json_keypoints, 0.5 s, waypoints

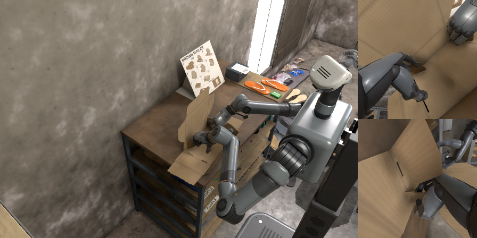R 565 -115 23, 65 4 -76, -7 100 -1, 0, tips 13 31 107, 24 46 105, 6 46 64, -14 43 56. L 512 81 62, 9 -1 -100, -99 14 -10, 49, tips 16 -3 123, 28 -95 123, 6 -44 75, -13 -40 67. Base. Camera -34 1011 1249, 44 -59 -68, -80 -59 0
{"right": {"points": [486.7, -119.9, 113.4, 565.6, -125.2, 22.6, 564.3, -105.3, 22.5], "thumb": [12.6, 31.3, 106.7], "index": [23.9, 45.6, 105.0], "middle": [5.6, 46.4, 63.9], "ring": [-13.6, 43.4, 55.6]}, "left": {"points": [501.0, 82.6, 181.6, 478.1, 85.9, 58.8, 546.4, 76.1, 65.4], "thumb": [16.4, -3.4, 122.7], "index": [28.0, -94.7, 123.4], "middle": [5.6, -43.9, 74.7], "ring": [-13.1, -40.4, 66.7]}, "base": [0.0, 0.0, 0.000]}

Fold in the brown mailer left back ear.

{"right": {"points": [487.8, -122.4, 97.8, 565.3, -126.7, 5.7, 563.8, -106.8, 5.7], "thumb": [19.1, 49.6, 99.4], "index": [22.9, 36.9, 98.9], "middle": [5.6, 45.3, 63.9], "ring": [-13.5, 43.0, 56.3]}, "left": {"points": [445.3, 23.6, 222.3, 412.9, 32.1, 102.4, 477.3, 15.3, 102.3], "thumb": [16.5, -3.3, 122.7], "index": [27.8, -88.8, 123.8], "middle": [5.6, -43.9, 74.8], "ring": [-13.2, -40.4, 66.8]}, "base": [-0.1, 0.0, 0.000]}
